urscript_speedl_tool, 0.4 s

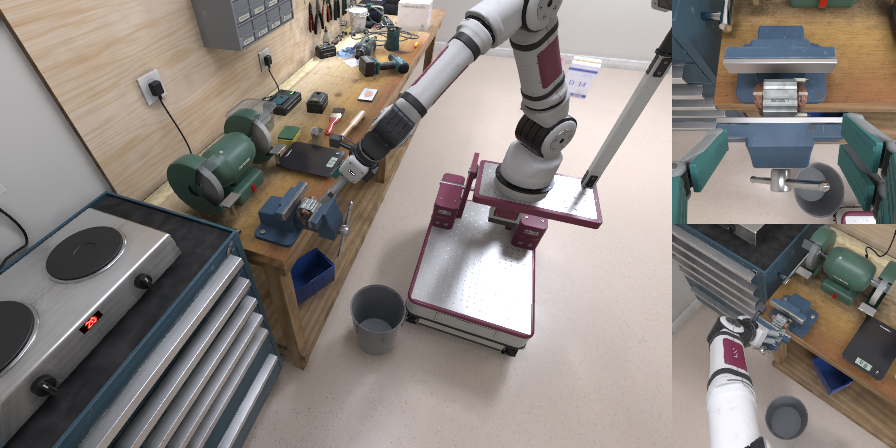R -29 564 685, -53 82 22, 39 0 92, 88. Camera 1428, -2 71 70, 100 3 0

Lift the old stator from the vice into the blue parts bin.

speedl(in_tool([0.085, -0.008, 0.084, 0.01, -0.70, -0.01]), a=5)
rq_move(68)
